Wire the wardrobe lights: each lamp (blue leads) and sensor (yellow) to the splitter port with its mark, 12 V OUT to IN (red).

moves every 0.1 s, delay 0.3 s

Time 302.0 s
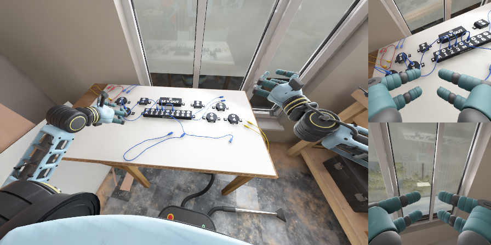C551 R576563353485494599401495484026t519479609i519521609m481521609r481479609e629558235 L427606350516562577590524463026t519521609i519479609m481479609r481521609e394601241 E512550

R524545519476546589500e482514538
R522545510480551581500e481512535
R515544501482554572500e480510533 L500499499
R507542494483555564500e479510531
R498540487482555556500e479509528
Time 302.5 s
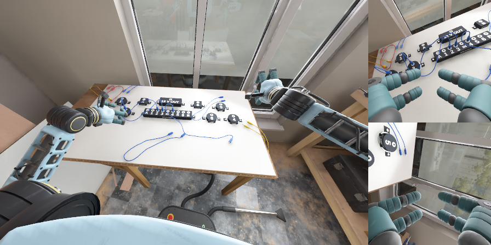C551 R585584365517544588509410542026t519479609i519521609m481521609r481479609e622566255 L427606350516562577590523463026t519521609i519479609m481479609r481521609e394601241 E512550

R491537482482554549500e479509525
R485532478481551542500e479509523
R481526476481548536500e480507521
R478522475480544530500e481505519
R477517475481540524500
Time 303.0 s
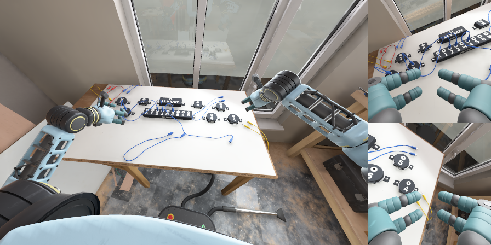C551 R585603358522583551595469510026t519479609i519521609m481521609r481479609e613570266 L427606350516562577590523463026t519521609i519479609m481479609r481521609e394601241 E512550

R478512476481535519500
R480508478483529515500
R482505481485524511500
R486503485488518508500
R490502488490514506500
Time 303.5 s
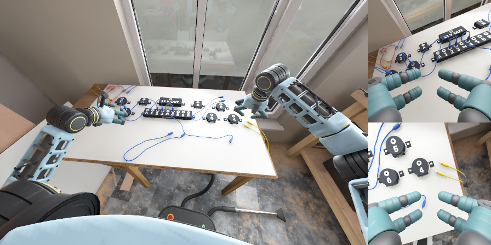C551 R575611348509598518591499459026t519479609i519521609m481521609r481479609e607573272 L427606350516562577590523463026t519521609i519479609m481479609r481521609e394601241 E512550

R493501492493509504500
R497500495
hold
hold
hold
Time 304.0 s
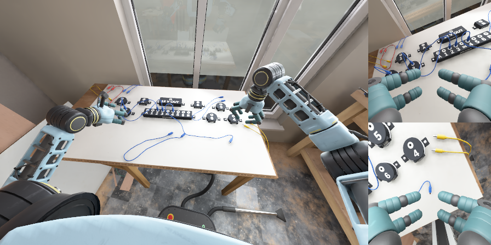C551 R570612342500600500578500438026t519479609i519521609m481521609r481479609e602575275 L427606350516562577590523463026t519521609i519479609m481479609r481521609e394601241 E512550

hold
hold
hold
R501500499
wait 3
R501516499t500505500i500495500m500495500r500505500
R501533499
R501546498e500515494
R501548498t500503498i500495497m500495497r500506497
R500548498t500501500i500499500m500499500r500501500
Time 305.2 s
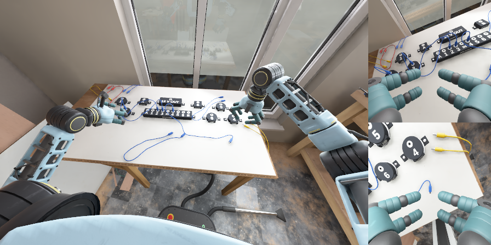C551 R570614342500600500578500438024t519480609i519520609m481520609r481480609e602575275 L427606350516562577590523463026t519521609i519479609m481479609r481521609e394601241 E512550

R500545499
R500531499
hold
hold
hold
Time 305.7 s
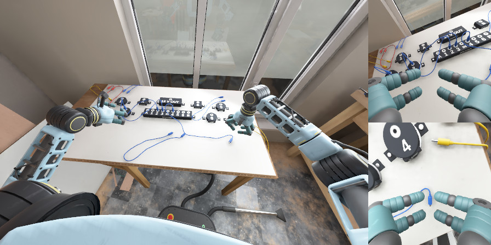C551 R570635342500600499578499438014t519485608i519515608m481515608r481485609e601582273 L427606350516562577590523463026t519521609i519479609m481479609r481521609e394601241 E512550

hold
R501506499t500501499i500498499m500498499r500502498
R501512499500499500500t500506497i500491495m500491495r500509495
R501516499t500502499i500497498m500497498r500503498
R501517499t500506496i500490494m500491494r500510494
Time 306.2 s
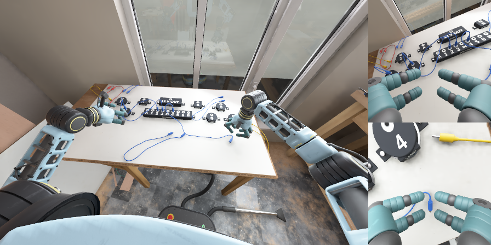C551 R570638342500600500578500438015t519484609i519515609m481515609r481485609e601584272 L427606350516562577590523463026t519521609i519479609m481479609r481521609e394601241 E512550

R501517498t500501501i500499501m500499501r500501501
R500516498t500505498i500493497m500493497r500507497
R500513499t500499502i500501503m500501503r500499503
R500510499t500498503i500504504m500504504r500496504
R500507499
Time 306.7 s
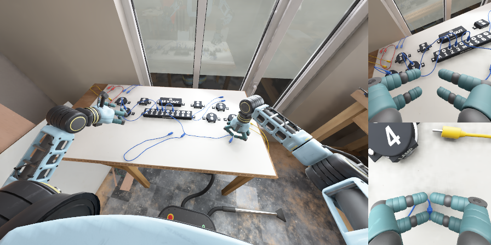C551 R570645342500600499579500439001t519490606i519507604m481508604r481493605e600586272 L427606350516562577590523463026t519521609i519479609m481479609r481521609e394601241 E512550

R500504499
R501502499
hold
Rm500501501r500498501
Ri500502501
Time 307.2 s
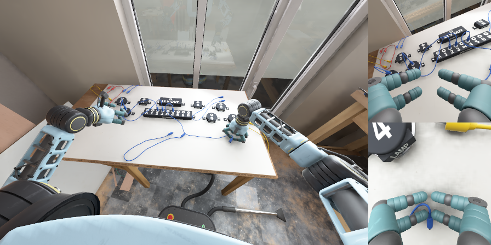C551 R570649342500600500579500439005t519489608i519510608m481511608r481490609e599588271 L427606350516562577590523463026t519521609i519479609m481479609r481521609e394601241 E512550

hold
hold
R501502499r500498501
R501504499
R501505499t500504501i500496501m500496501r500504501
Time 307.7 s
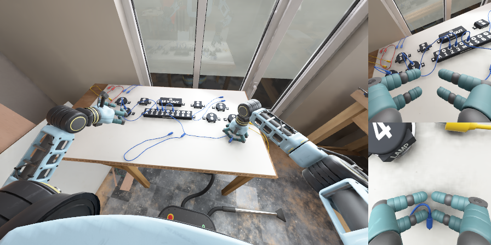C551 R570649342500600500579500439005t519489608i519511608m481511608r481489608e599588272 L427606350516562577590523463026t519521609i519479609m481479609r481521609e394601241 E512550

R501506499
Rt500504501i500496501m500496501
Rt500504501i500496501m500501501r500499501
Rt500505500i500495500
Rt500505500
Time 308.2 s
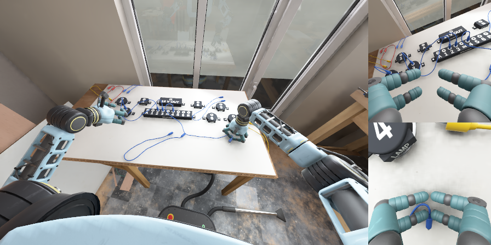C551 R570649343500600500579500439000t519492609i519508608m481509608r481491608e599588272 L427606350516562577590523463026t519521609i519479609m481479609r481521609e394601241 E512550

Rt500505500i500495500
hold
hold
Rt500501500i500497500
Rt500505496i500492494m500492495r500508495
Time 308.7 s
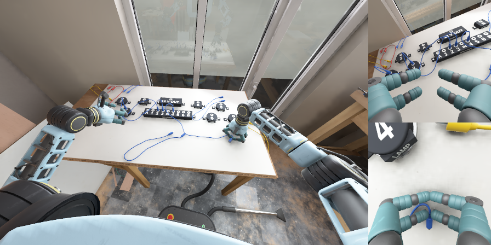C551 R570649343500600500579500439000t519496609i519507609m481510609r481490609e599588272 L427606350516562577590523463026t519521609i519479609m481479609r481521609e394601242 E512550

Rt500510491i500485487m500485488r500515488
R502506498t500513487i500481481m500481482r500519482
R502503498t500512489i500482483m500483484r500517484
R501500498t500510492i500484487m500487488r500514488
R501499498t500509494i500487490m500491493r500511491
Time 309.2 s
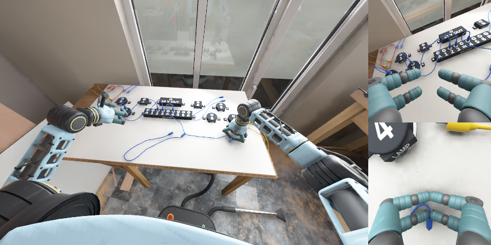C551 R570650343500600500579500439000t519496608i519506608m481508608r481492608e599588272 L427606350516562577590523463026t519521609i519479609m481479609r481521609e394601242 E512550

R501497498t500507496i500489493m500493496r500508494
R501494498t500505497i500492495m500496498r500506496
R501491498t500504498i500494497m500498499r500503498
R501486499t500503499i500496498m500499500r500502499e504492501
R501481499t500504498i500495497m500499499r500502499
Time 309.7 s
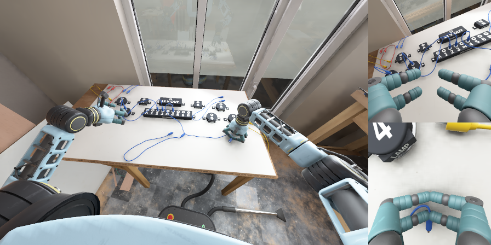C551 R570649342500600500579500439000t519496608i519506608m481506606r481493607e599588271 L427606350516562577590523463026t519521609i519479609m481479609r481521609e394600241 E512550

R500477499t500504497i500494496m500498498r500503498
R500476499t500505496i500493495m500497498
R500484499i500492494m500496497r500504497
R501492499t500506496
Ri500491494m500495497r500505497
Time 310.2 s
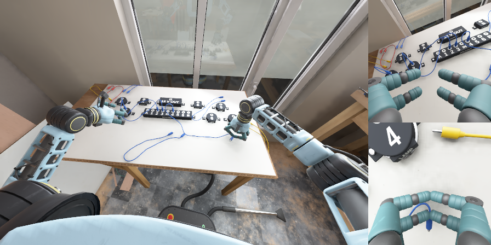C551 R570643342500600500579500439000t519496610i519507610m481507607r481494608e600585272 L427606350516562577590523463026t519521609i519479609m481479609r481521609e394601241 E512550

Rt500506495i500490493m500494496r500506496
Rt500506495r500506495
Rt500507495i500489492m500493495r500507495
Rt500507494r500507494
Ri500488491m500492494r500508494
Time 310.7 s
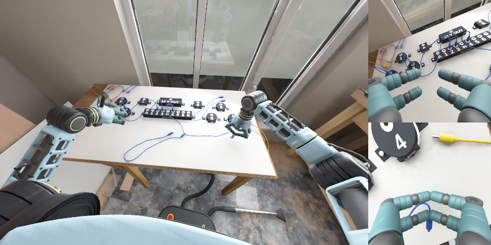C551 R570639342500600500579500439000t519496609i519507609m481506607r481494608e601584272 L427606350516562577590523463026t519521609i519479609m481479609r481521609e394601241 E512550

R500497499500499500500t500508493r500508493
R499488503500491500500i500487490m500491493r500509493
R499476507501481500500i500487489
R498461511500469500500t500509493i500486489m500490492r500510492
R498451515501460500500i500486488
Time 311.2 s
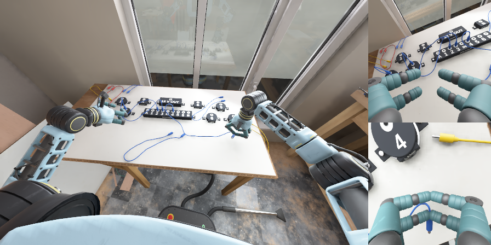C551 R570638342500600500580500439000t519497609i519507609m481506607r481494607e601583272 L427606350516562577590523463026t519521609i519479609m481479609r481521609e394601241 E512550

R500455524503457500500t500509492i500485488m500489491r500511491
R503467532507461499500t500510492i500485487m500489490r500511490
R505480531514473499500
R506487524522486499500t500510491i500484486m500488489r500512489e515497491
R506491516527495500500t500511491
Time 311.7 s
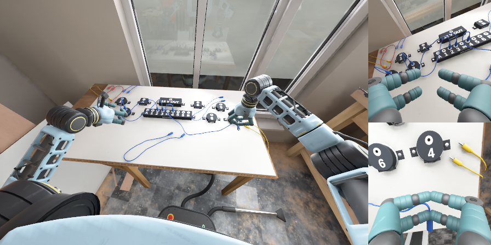C551 R570623348500600501598500481000t519497609i519506609m481506607r481494607e599576277 L427606350516562577590523463026t519521609i519479609m481479609r481521609e394601241 E512550

R506493511529499501500i500483484m500487488r500513488
R505493510529500502500t500511490
R505494510529500502500i500482484m500486487r500514487
R505493511529500502500t500512490i500482483
R505494510529500502500t500512489m500485486r500515486
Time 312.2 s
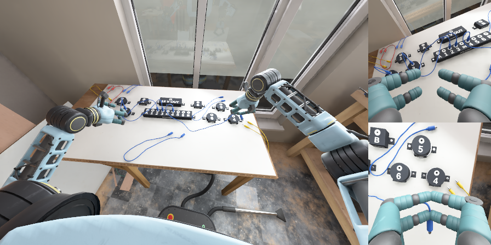C551 R572616360499594535600499506000t519497609i519506609m481506607r481494607e606576271 L427606350516562577590523463026t519521609i519479609m481479609r481521609e394601241 E512550

R505494509529500502500i500481482
R504494509529500502500t500513488i500481481m500485485r500516485
R504494509529500502500m500484484r500516484
R504494508529500502500e505517478
R504495508529499502500
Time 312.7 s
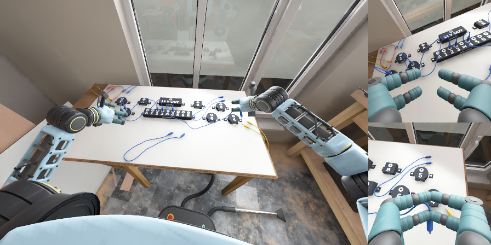C551 R574613366497573569600499505000t519497609i519506609m481505607r481494607e613581262 L427606350516562577590523463026t519521609i519479609m481479609r481521609e394601241 E512550

R504495508529499502500
R503497508529499502500e481544481
R503502509529500502500e464557481
R504520513523501501500e445564485
R505538516516501501500e432559492
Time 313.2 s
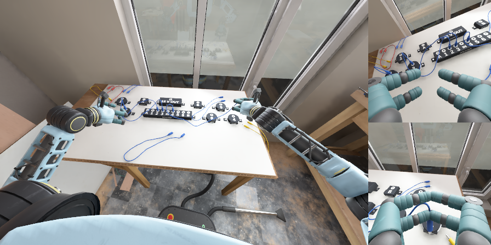C551 R575609371495537593600500506000t519497608i519506609m481505607r481494607e614589253 L427606350516562577590523463026t519521609i519479609m481479609r481521609e394601241 E512550

R503546514509501501500e438544499
R501540509
R500525504
R500512501
R500503499500501500500
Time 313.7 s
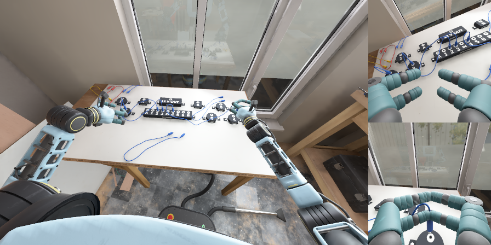C551 R576617378493506600600500507000t519497608i519506609m481505607r481495607e594611248 L427606350516562577590523463026t519521609i519479609m481479609r481521609e394601241 E512550

hold
hold
R501500499
hold
R501500500
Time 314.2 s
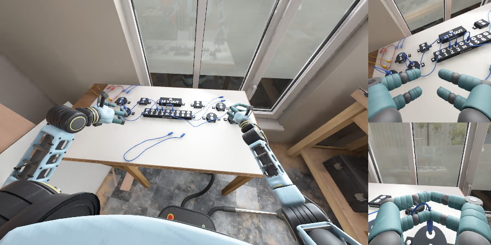C551 R576624379494505600600500506000t519497608i519506609m481505607r481494607e587615248 L427606350516562577590523463026t519521609i519479609m481479609r481521609e394601241 E512550

R501503502
R501506505
R501508505
R501507503
R501505502
R501504501
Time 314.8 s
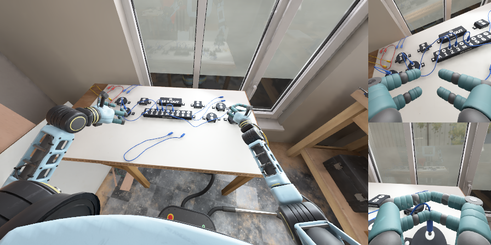C551 R577625381494505600600500506000t519497608i519506609m481505607r481494607e586615249 L427606350516562577590523463026t519521609i519479609m481479609r481521609e394600241 E512550

R500504501
R500505500
R501504498
R501503495
R501502492
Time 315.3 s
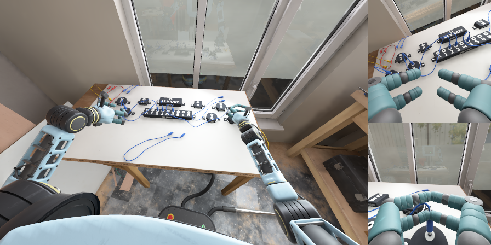C551 R577627382494505600600500506000t519497608i519506609m481505607r481494607e583615251 L427606350516562577590523463026t519521609i519479609m481479609r481521609e394601241 E512550

R501503491
R502503491
R502503491i500480481
hold
hold
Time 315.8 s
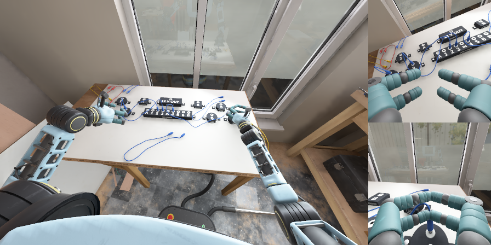C551 R576627380494505600600500506000t519497608i519506609m481506608r481494608e584616249 L427606350516562577590523463026t519521609i519479609m481479609r481521609e394601241 E512550

hold
hold
hold
R502504497
R502507497
R502509497
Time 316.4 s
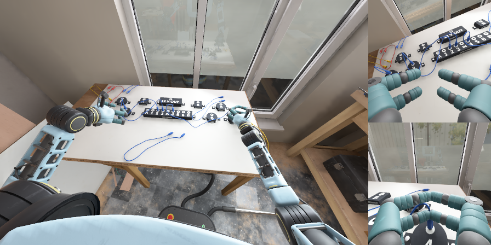C551 R577627379494504600600500506000t519497609i519506609m481506608r481494608e584616248 L427606350516562577590523463026t519521609i519479609m481479609r481521609e394601241 E512550

R501512497
R501513497
R502513497
hold
hold
